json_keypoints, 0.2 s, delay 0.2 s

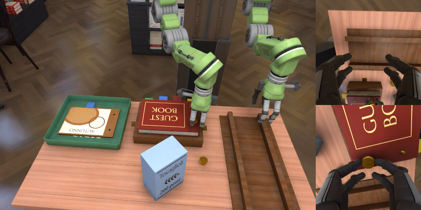R 472 -32 937, 0 0 -100, -99 16 0, 26, tips 19 -21 146, 18 21 146, -18 16 145, -18 -16 145. L 435 205 984, 0 -1 -100, 100 4 0, 79, tips 18 48 146, 18 -48 146, -18 -48 147, -18 48 146. Base. Camera 1095 -113 1609, -71 -9 -69, -12 99 0
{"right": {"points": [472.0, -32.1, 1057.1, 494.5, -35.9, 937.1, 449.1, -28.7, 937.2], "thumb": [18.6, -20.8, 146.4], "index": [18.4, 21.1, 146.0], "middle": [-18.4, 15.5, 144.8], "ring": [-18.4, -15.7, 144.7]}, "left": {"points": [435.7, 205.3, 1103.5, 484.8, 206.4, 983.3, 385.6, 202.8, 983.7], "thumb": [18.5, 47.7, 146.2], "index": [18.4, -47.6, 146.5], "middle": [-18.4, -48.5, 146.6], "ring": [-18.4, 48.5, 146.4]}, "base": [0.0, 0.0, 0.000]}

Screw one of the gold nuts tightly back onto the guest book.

{"right": {"points": [483.2, -40.9, 1056.3, 491.3, -55.0, 936.4, 476.2, -27.4, 936.3], "thumb": [18.7, -16.3, 145.1], "index": [18.4, 15.6, 144.7], "middle": [-18.4, 15.6, 144.7], "ring": [-18.4, -15.8, 144.7]}, "left": {"points": [435.5, 205.0, 1103.7, 484.6, 206.0, 983.4, 385.3, 202.5, 983.9], "thumb": [18.5, 47.8, 146.2], "index": [18.4, -47.9, 146.5], "middle": [-18.4, -48.4, 146.7], "ring": [-18.4, 48.6, 146.3]}, "base": [0.0, 0.1, 0.000]}
